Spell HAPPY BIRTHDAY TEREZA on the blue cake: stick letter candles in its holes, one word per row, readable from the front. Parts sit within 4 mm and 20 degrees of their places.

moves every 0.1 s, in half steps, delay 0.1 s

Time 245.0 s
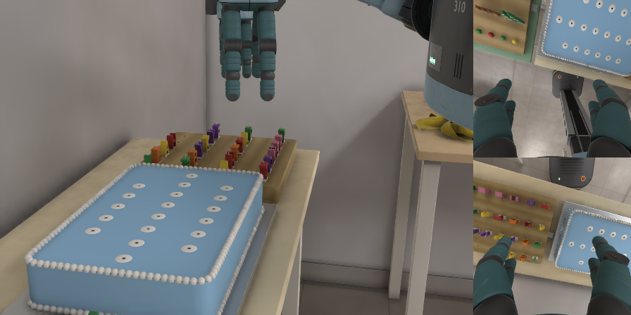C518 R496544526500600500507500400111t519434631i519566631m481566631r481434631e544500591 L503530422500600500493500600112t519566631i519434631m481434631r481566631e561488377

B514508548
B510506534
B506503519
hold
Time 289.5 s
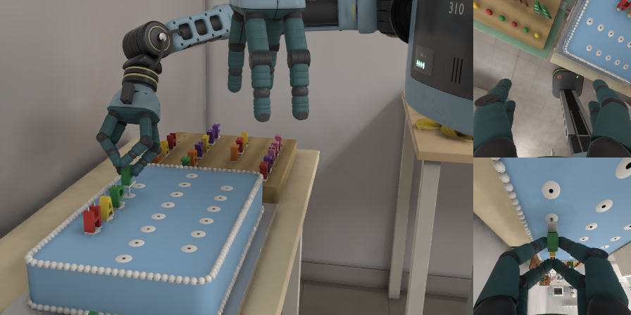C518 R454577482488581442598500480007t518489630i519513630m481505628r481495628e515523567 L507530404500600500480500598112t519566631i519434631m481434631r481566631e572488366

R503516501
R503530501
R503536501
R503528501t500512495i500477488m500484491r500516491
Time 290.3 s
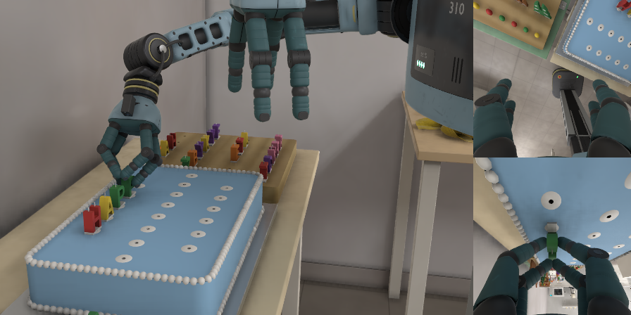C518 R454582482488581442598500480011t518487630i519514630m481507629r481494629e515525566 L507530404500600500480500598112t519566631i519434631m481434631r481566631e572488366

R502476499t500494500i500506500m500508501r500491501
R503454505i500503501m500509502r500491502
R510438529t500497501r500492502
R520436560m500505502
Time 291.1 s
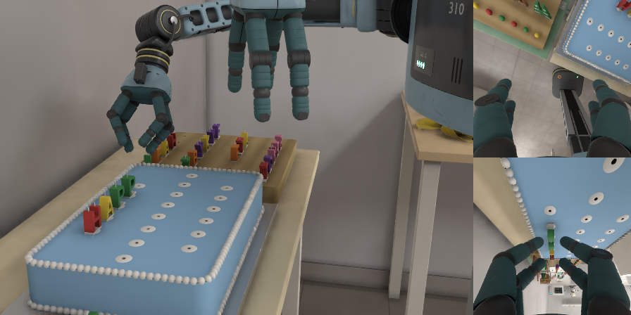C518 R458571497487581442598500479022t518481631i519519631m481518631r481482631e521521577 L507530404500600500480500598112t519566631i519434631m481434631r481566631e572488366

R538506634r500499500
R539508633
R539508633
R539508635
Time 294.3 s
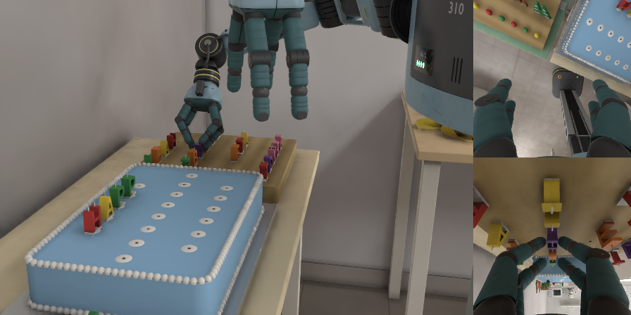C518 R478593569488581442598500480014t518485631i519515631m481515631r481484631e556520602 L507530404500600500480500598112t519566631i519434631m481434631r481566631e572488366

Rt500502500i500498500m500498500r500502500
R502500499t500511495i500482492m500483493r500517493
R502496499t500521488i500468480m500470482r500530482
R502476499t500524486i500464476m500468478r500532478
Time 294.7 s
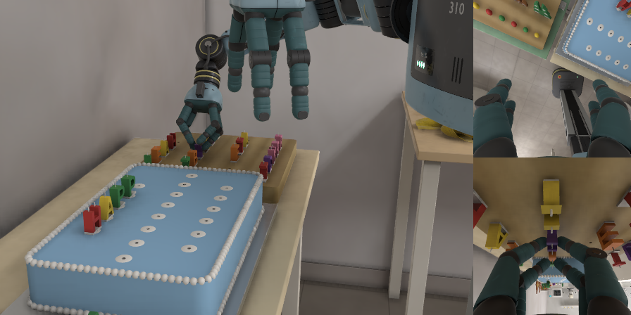C518 R478593568488581442598500480009t518488631i519513631m481507629r481493629e556520602 L507530404500600500480500598112t519566631i519434631m481434631r481566631e572488366

R502448499t500520489i500468479m500477484r500523484
R502414499t500521490i500467480m500477485r500523485
R501390495t500520490i500468480
R497376479
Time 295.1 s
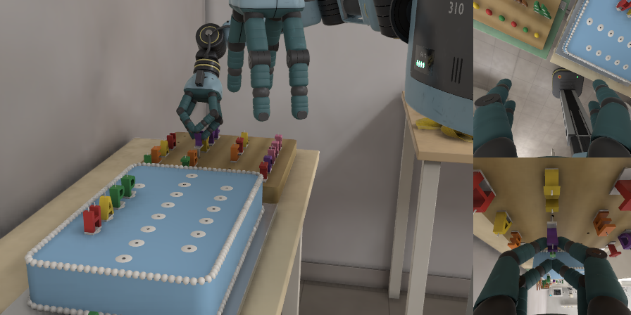C518 R478585568488581442598500479007t518489630i519512631m481505628r481495628e558519602 L507530404500600500480500598112t519566631i519434631m481434631r481566631e572488366

R492378458
R484398426
R476426398i500469481m500478486r500522486
R469456377
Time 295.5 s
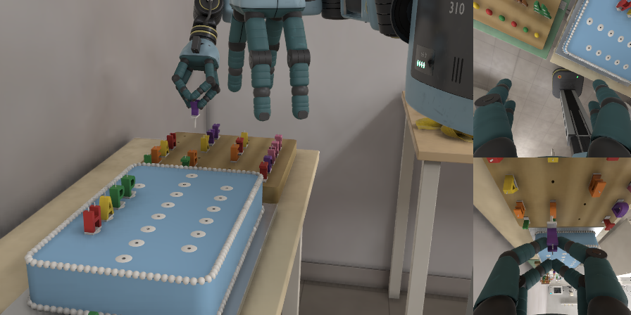C518 R476566561488581443598500479007t518489630i519512631m481505628r481495628e559517603 L507530404500600500480500598112t519566631i519434631m481434631r481566631e572488366

R467478366e434506474 Le498500501
R465492363e426504470
R467496362
R467498362
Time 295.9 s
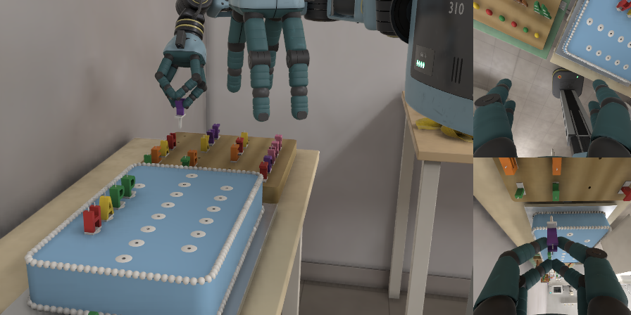C518 R469563540488581443598500480007t518489630i519512631m481505628r481495628e549518599 L506530404500600500480500598112t519566631i519434631m481434631r481566631e572488366

R467498362
R467500362
R467500362t501519490
R468504368
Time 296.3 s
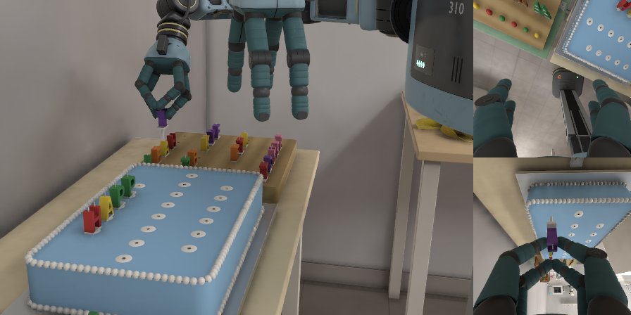C518 R463562518489581443598500480007t518489630i519512631m481505628r481495628e536519592 L507530404500600500480500598112t519566631i519434631m481434631r481566631e572488366

R470510376
R475520396e442502434
R481532418
R488536449
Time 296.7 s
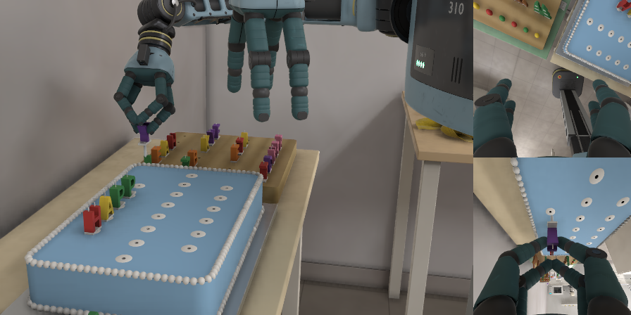C518 R458564498489581442598499480007t519489630i519512631m481505628r481495628e524520581 L507530404500600500480500598112t519566631i519434631m481434631r481566631e572488366

R496536474
R499526491
R502514499
hold
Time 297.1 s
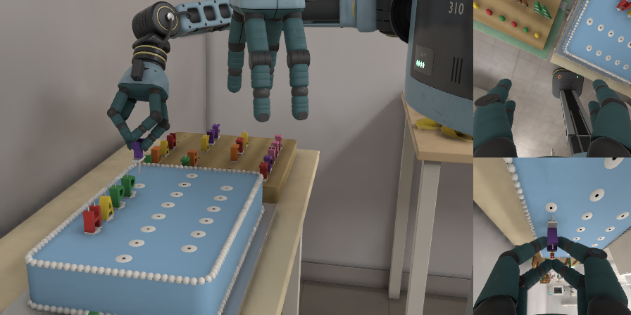C518 R456570493488581442598500480007t519489630i519512631m481505628r481495628e521521576 L507530404500600500480500598112t519566631i519434631m481434631r481566631e572488366

hold
hold
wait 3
R502498503
Ri501468480
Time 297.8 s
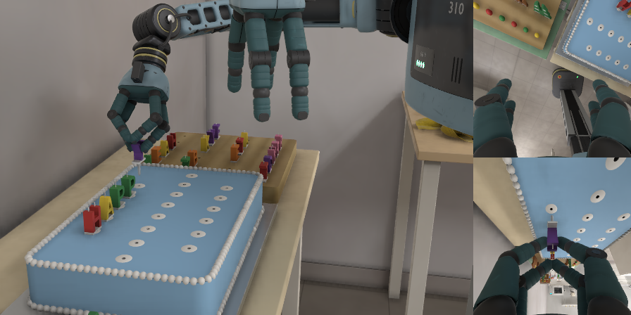C518 R456570494488581442598500480007t519489630i519512631m481505628r481495628e521521576 L507530404500600500480500598112t519566631i519434631m481434631r481566631e572488366

hold
hold
hold
R503514501
R502526499
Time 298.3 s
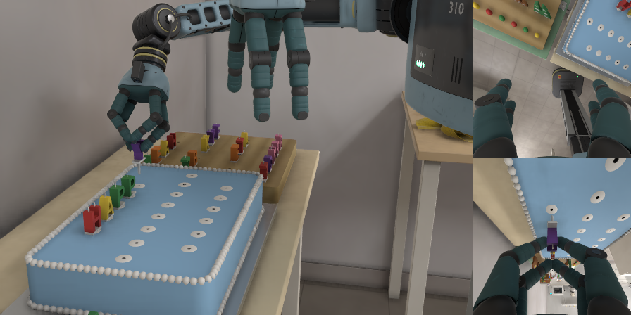C518 R456570494488581442598500480007t519489630i519512631m481505628r481495628e521521576 L507530404500600500480500598112t519566631i519434631m481434631r481566631e572488366

R501532495
R499526491t499519491i501468480
R501520495i501468480
R502516499i501468480
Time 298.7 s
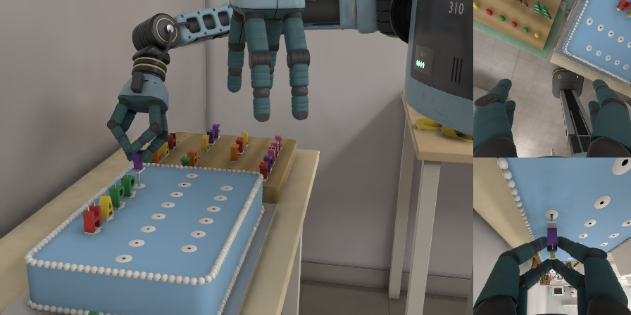C518 R456575493488581442598500480007t519489630i519512631m481505628r481495628e520523576 L507530404500600500480500598112t519566631i519434631m481434631r481566631e572488366

R504510502i501468480
Ri501468481
Ri501469481
Ri501469481r500521487
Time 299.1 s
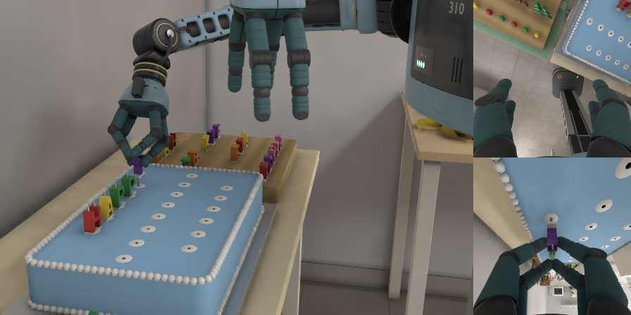C518 R456577493488581442598500480007t518489630i519512631m481505628r481495628e520523575 L507530404500600500480500598112t519566631i519434631m481434631r481566631e572488366

Ri501469481m500479487
Ri501469481
R500508500i501469481
R500524500i501469481
R502534499t500518491i501469481
R503534501i501469481
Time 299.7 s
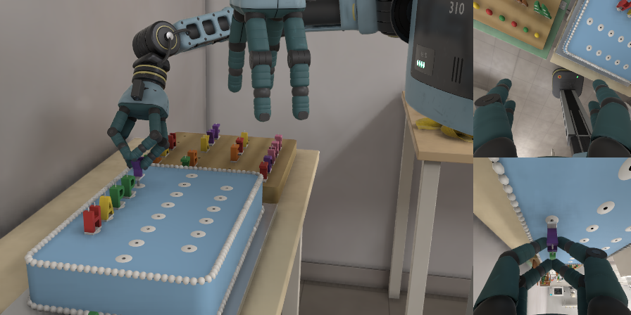C518 R456578493488581442598500480007t518489630i519512631m481505628r481495628e520524575 L507530404500600500480500598112t519566631i519434631m481434631r481566631e572488366

Rt500510496i501483492m500489494r500511494
R501508502t501500500i500501500m500499500r500499500
R503500501t500498500i500502500m500502500r500498500
Rt500496500i500504500m500504500r500496500
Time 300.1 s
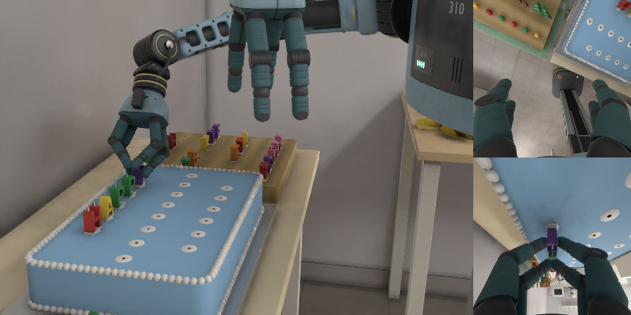C518 R456582493488581442598500480010t518487630i519514631m481506628r481493628e520525575 L507530404500600500480500598112t519566631i519434631m481434631r481566631e572488366

R502488499t500496500i500504500m500505500r500496500
R503466501r500497500
R506446515t500498500m500505501r500495501
R515434540t500498500m500506502r500494502
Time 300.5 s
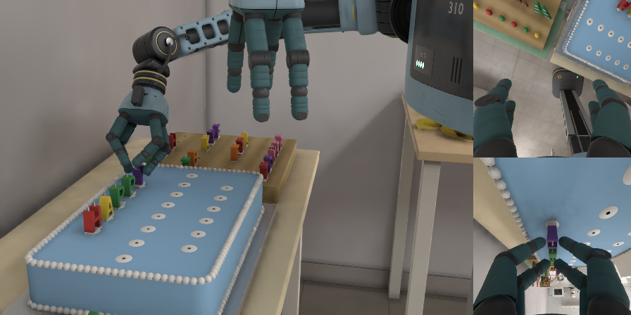C518 R456579493488581442598500480018t518483630i519518631m481510628r481489628e520525575 L506530404500600500480500598112t519566631i519434631m481434631r481566631e572488366

R524444572i500501500m500507502r500493502
R532464600t500499501m500506502
R537486617i500501500r500496501
R541502627
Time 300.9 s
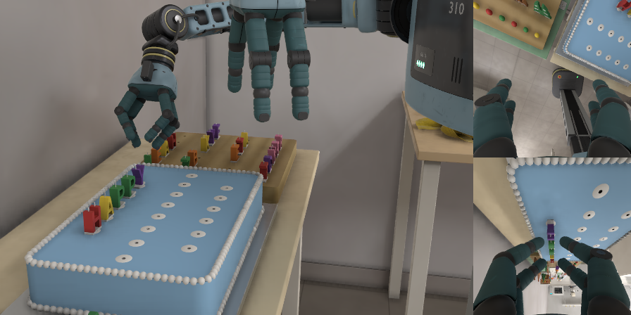C518 R460571505487581442598500479021t518481631i519519631m481517630r481483630e526522582 L507530404500600500480500598112t519566631i519434631m481434631r481566631e572488366

R542508629t500499500
R542512629m500501500
R542516629
R541522627
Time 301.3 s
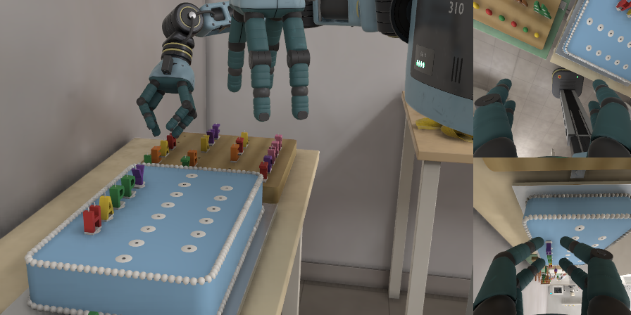C518 R466572525487581442598500479022t518481631i519519631m481519631r481481631e538521593 L507530404500600500480500598112t519566631i519434631m481434631r481566631e572488366

R539530621
R536538611
R531544595
R525548578
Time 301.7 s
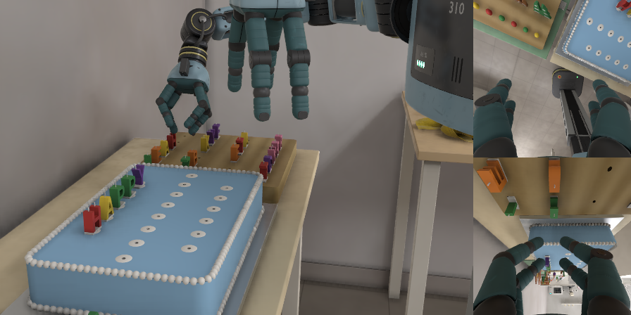C518 R472577545488580442598500479022t518480631i519519631m481519631r481481631e550520600 L507530404500600500480500598112t519566631i519434631m481434631r481566631e572488366

R519544556
R515536540
R510526524
hold
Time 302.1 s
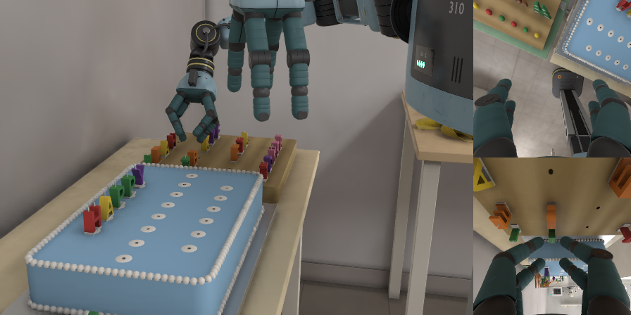C518 R475584554488581442598500480022t518480631i519519631m481519631r481481631e554520601 L507530404500600500480500598112t519566631i519434631m481434631r481566631e572488366

hold
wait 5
R502498496
hold
hold
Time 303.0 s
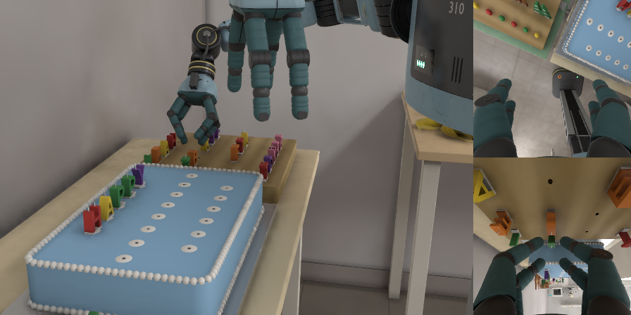C518 R476586555488581442598500480022t518480631i519519631m481519631r481481631e555520601 L507530404500600500480500598112t519566631i519434631m481434631r481566631e572488366

hold
R502498499
hold
R502500499
R500514500
R500530500
R500538500
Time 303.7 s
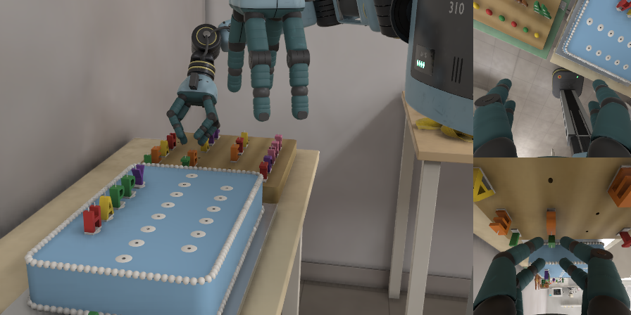C518 R475586555488581442598500480022t518480631i519519631m481519631r481481631e554520601 L507530404500600500480500598112t519566631i519434631m481434631r481566631e572488366

R500538500t500505500i500495500m500496500r500504500
R500526500
R503516501t500505500i500495500m500496500
Rt500505500i500495500m500496500r500504500
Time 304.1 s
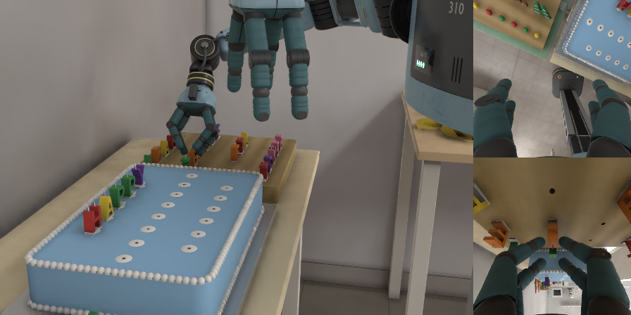C518 R475592555488581442598500480016t518484631i519516631m481517631r481484631e552521601 L507530404500600500480500598112t519566631i519434631m481434631r481566631e572488366

Rt500504500i500496500m500496500
Rt501500500i500500499m500496501r500504501
R502496499t500506497i500490496m500493497r500507497
R502476499t500517491i500474486m500478487r500522488
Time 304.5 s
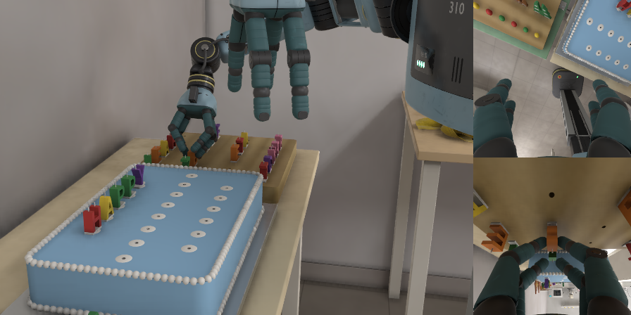C518 R475593555488581442598500480011t518487632i519514632m481512631r481487631e552521600 L507530404500600500480500598112t519566631i519434631m481434631r481566631e572488366

R501448497t500525486i500463477m500468478r500532478
R502412496t500523488i500466479m500475483r500525483
R502384492r500523485
R502372476
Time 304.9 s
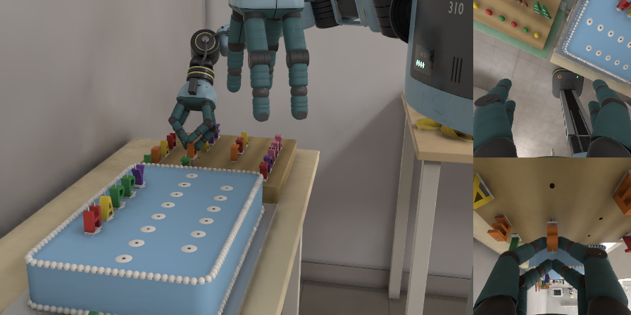C518 R475587555488581442598500479007t518489630i519512631m481505627r481495627e554520601 L506530404500600500480500598112t519566631i519434631m481434631r481566631e572488366

R499376452
R495402417
R491430387
R490460366e442502476 Le497500502
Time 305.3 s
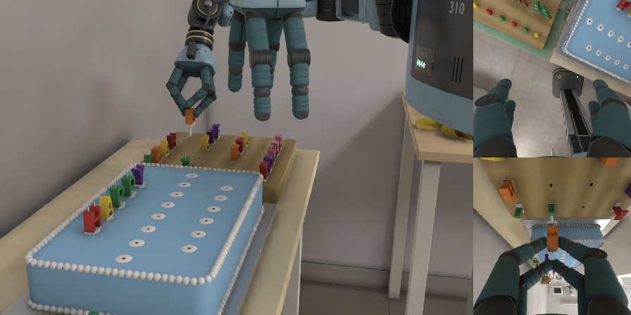C518 R474567549488581443598500479007t518489630i519512631m481505627r481495627e555518602 L507530404500600500480500598112t519566631i519434631m481434631r481566631e572488366

R490482357
R490492355
R492496354
R492498354
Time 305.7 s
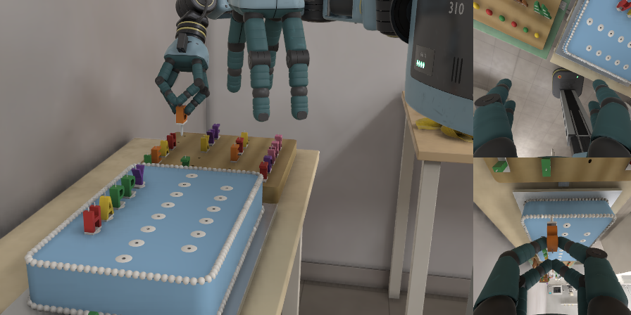C518 R472563527488581443598500480007t518489630i519512631m481505627r481495627e545518597 L507530404500600500480500598112t519566631i519434631m481434631r481566631e572488366

R492498354
R492500354
R491500352
R491500352e418496409
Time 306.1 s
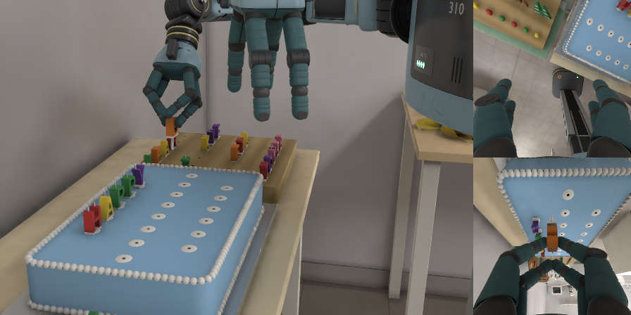C518 R470562503488581443598500480007t518489630i519512631m481505627r481495627e531520588 L507530404500600500480500598112t519566631i519434631m481434631r481566631e572488366

R489498353
R490498355
R490498355
R490500355
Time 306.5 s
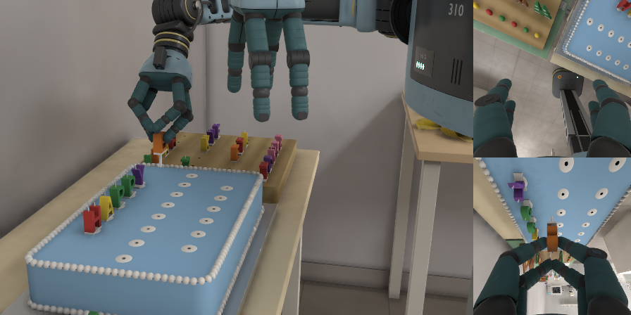C518 R467562479489581443598500480007t518489630i519512631m481505627r481495627e519519573 L507530404500600500480500598112t519566631i519434631m481434631r481566631e572488366

R490500355t500521489m500477485
R490500355
R490500355
R491504359
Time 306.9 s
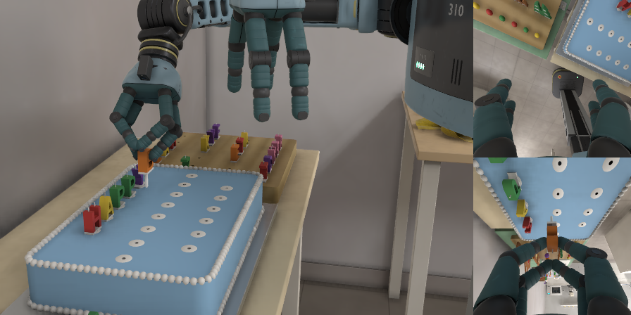C518 R465562456489581443598499480007t518489630i519512631m481505627r481495627e510519554 L507530404500600500480500598112t519566631i519434631m481434631r481566631e572488366

R490510366
R494520387
R494532413
R498538445
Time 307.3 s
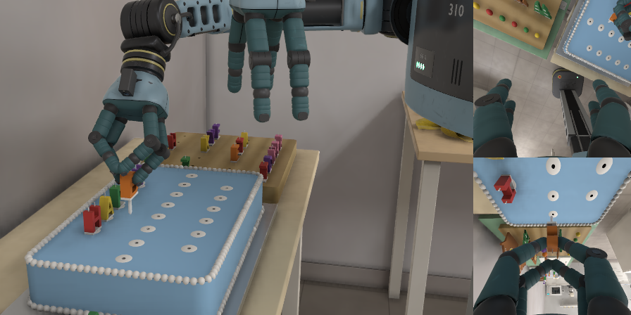C518 R463564433489581443598499480007t518489630i519512631m481505627r481495627e508519531 L507530404500600500480500598112t519566631i519434631m481434631r481566631e572488366

R498538473
R500528493
hold
hold
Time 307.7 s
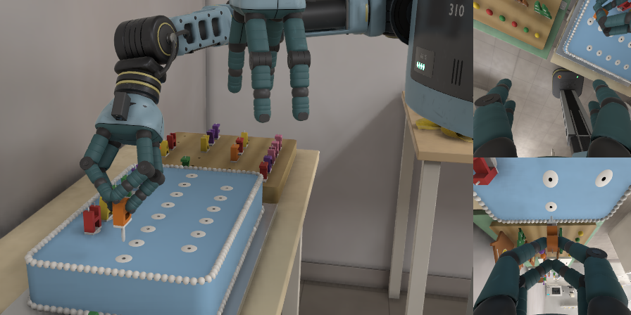C518 R462569426488581443598500480007t518489630i519512631m481505627r481495627e509522523 L507530404500600500480500598112t519566631i519434631m481434631r481566631e572488366

hold
hold
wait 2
R501498506
R500498507
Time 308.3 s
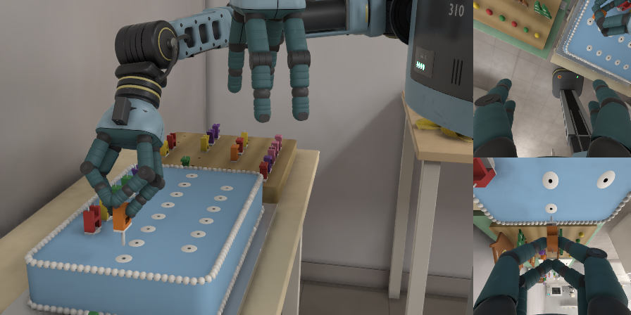C518 R462570426488581442598500480007t518489630i519512631m481505627r481495627e509523523 L507530404500600500480500598112t519566631i519434631m481434631r481566631e572488366

hold
hold
hold
R503512505
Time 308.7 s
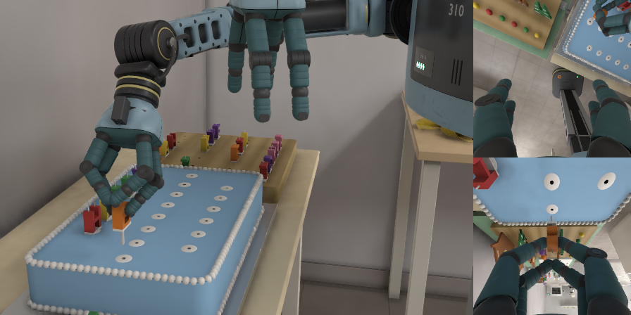C518 R462570427488581442598500480007t518489630i519512631m481505627r481495627e509523524 L507530404500600500480500598112t519566631i519434631m481434631r481566631e572488366

R505526504
R503532501i501466478
R502528496
R502520496
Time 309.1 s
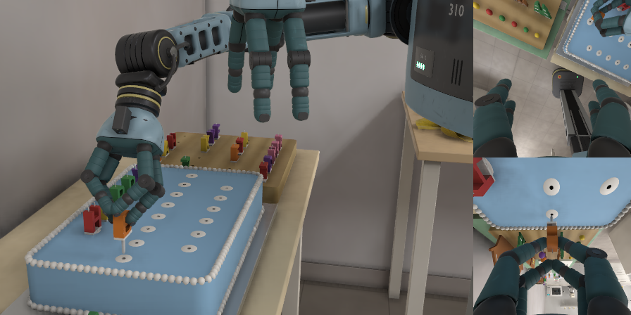C518 R462574427488581442598500480007t518489630i519512630m481505627r481495627e509524524 L507530404500600500480500598112t519566631i519434631m481434631r481566631e572488366

R504516502
hold
hold
hold
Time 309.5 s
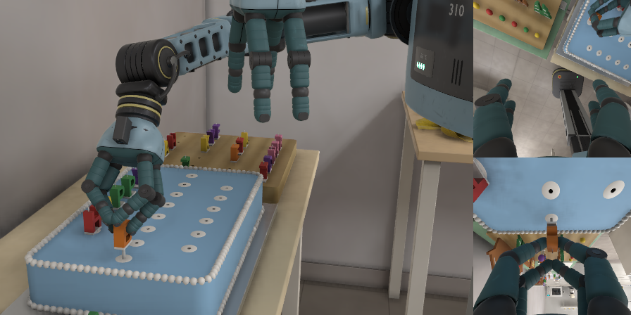C518 R462577426488581442598500480007t518489630i519512630m481505627r481495627e510526523 L507530404500600500480500598112t519566631i519434631m481434631r481566631e572488366

hold
R501516502
R501530502
R502536503
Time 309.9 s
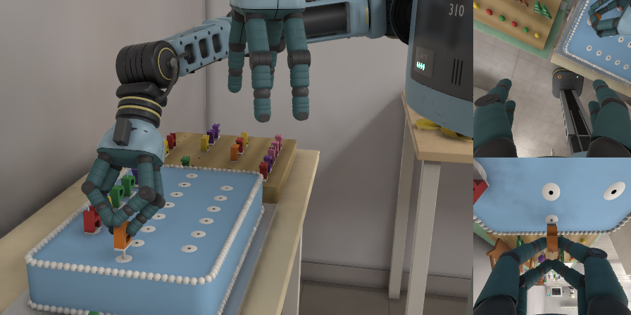C518 R462578426488581442598500480007t518489630i519512630m481505627r481495627e510526523 L507530404500600500480500598112t519566631i519434631m481434631r481566631e572488366

R502530503t500516493i501473485m500482489r500518489
R502514503t500506498i500490496m500494497r500506497
R502502503t500499500i500501500m500501500r500499500
Rt500497500i500503500m500503500r500497500
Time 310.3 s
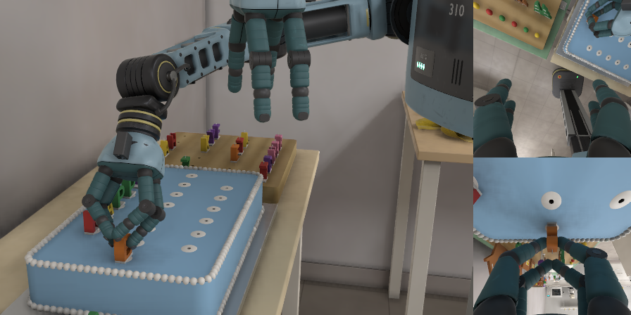C518 R462582426488581442598500480008t518488630i519513631m481506628r481494628e510528522 L507530404500600500480500598112t519566631i519434631m481434631r481566631e572488366

R501496502t500496500i500505500m500504500r500496500
R503474501
R502450508
R501434537t500498500m500506502r500494502
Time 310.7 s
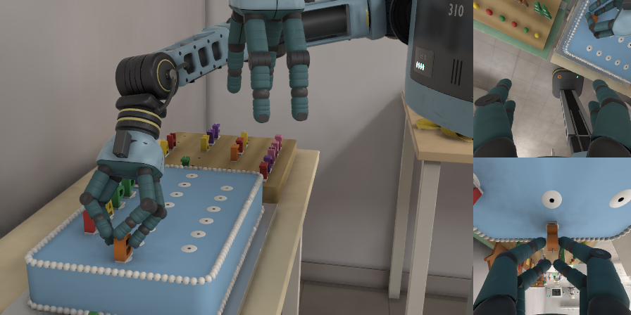C518 R462580426488581442598500480017t518484630i519517631m481509628r481490628e510528522 L506530404500600500480500598112t519566631i519434631m481434631r481566631e572488366

R496434572i500501500m500507502r500493502
R493452609t501498501m500507503r500493503
R490474632i500501500m500506502r500495502
R488490644r500496501
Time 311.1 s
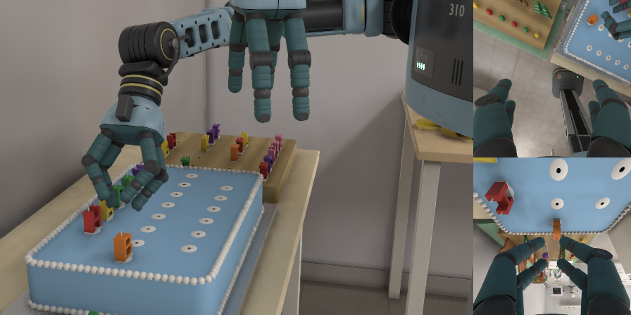C518 R461571437487581442598500479020t518482631i519518631m481516630r481484630e508523532 L507530404500600500480500598112t519566631i519434631m481434631r481566631e572488366

R489500646
R489504646e521498613
R490506648e530502610
R490506648e535502602
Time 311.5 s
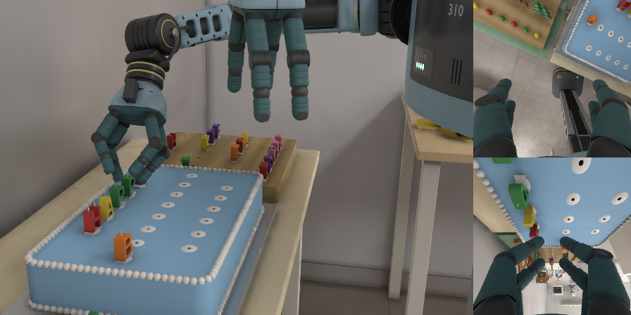C518 R459571461487581442598500479021t519481631i519519631m481519631r481481631e510523553 L507530404500600500480500598112t519566631i519434631m481434631r481566631e572488366

R490506648
R488506649
R487506647
R487506647
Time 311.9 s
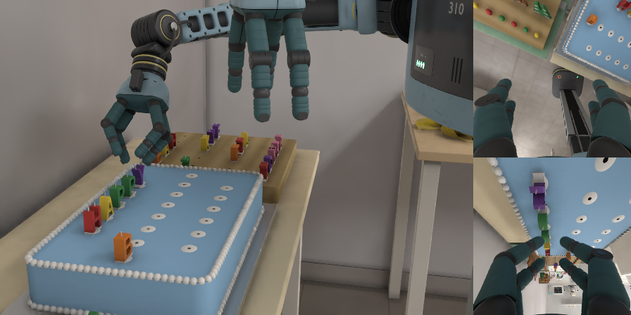C518 R457572484488581442598500479021t519481631i519519631m481519631r481481631e517523570 L507530404500600500480500598112t519566631i519434631m481434631r481566631e572488366

R489504646
R489506646
R489506646
R490512643
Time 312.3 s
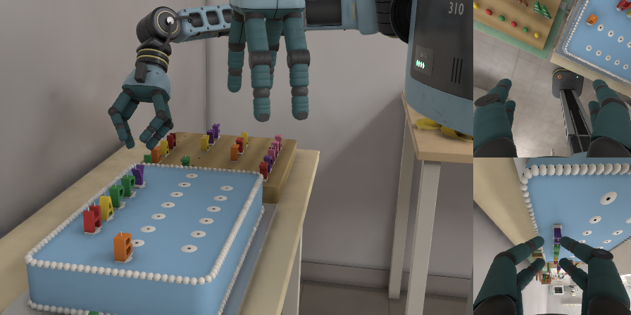C518 R456573508488581442598500480021t519481631i519519631m481519631r481481631e525524582 L507530404500600500480500598112t519566631i519434631m481434631r481566631e572488366

R489516642
R489526634
R490536624
R492546605
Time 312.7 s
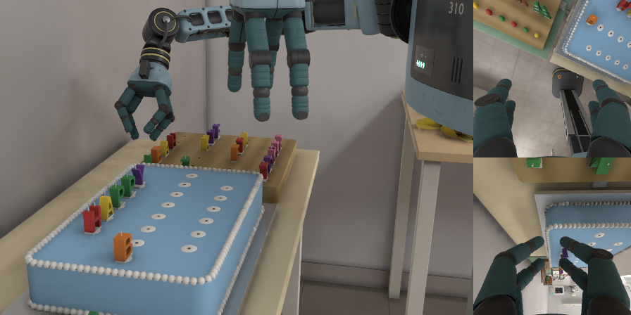C518 R454576531488580442598500480021t519481631i519519631m481519631r481481631e532524588 L507530404500600500480500598112t519566631i519434631m481434631r481566631e572488366

R496548584
R498544559
R500536539
R501522521
